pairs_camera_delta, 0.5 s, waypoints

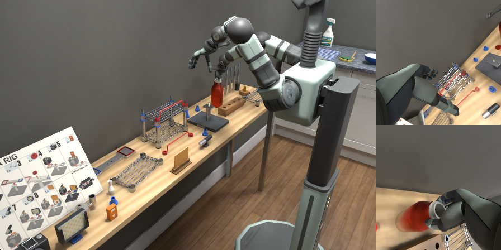R 189 -272 2029, -2 87 49, -11 -49 87, 39, tips 13 14 105, 18 66 105, 3 65 105, -10 60 102. L 66 -269 1531, -1 87 48, 79 30 -53, 81, tips 13 10 103, 18 -89 104, 3 -89 105, -11 -90 102. Base. Camera 914, 1 -87 -49

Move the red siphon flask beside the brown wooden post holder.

R: position x=+7 y=-44 z=-38 rotation rx=+0.1 ry=+0.0 rz=+0.0 grip=-15 thumb thumb_x=+1 thumb_y=+20 thumb_z=-4 index index_x=-1 index_y=-13 index_z=-2 middle middle_x=+1 middle_y=-10 middle_z=-2 ring ring_x=+0 ring_y=-2 ring_z=+0 | L: position x=+0 y=+0 z=+0 | base forward=+0 left=+0 turn_left=+0.0
